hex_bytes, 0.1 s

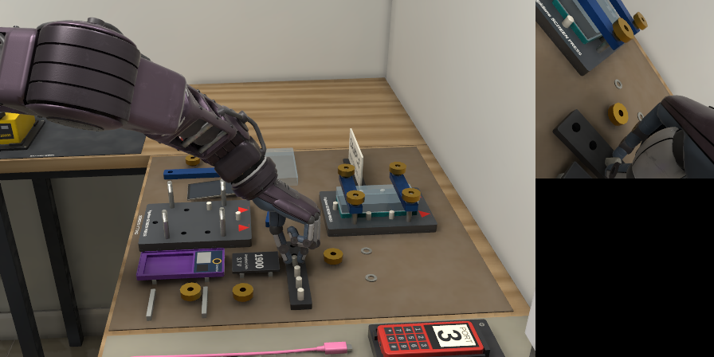R 29 511 715, 1 98 -21, 100 0 5, 0, tips 13 29 105, 14 46 106, 6 36 62, -8 34 55, -18 33 50. Base. Camera 537, -1 48 88, 100 2 0

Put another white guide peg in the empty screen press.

800800800800800800FFF80180C7F17FE7F07FA8008007F3800800800800800800800800800
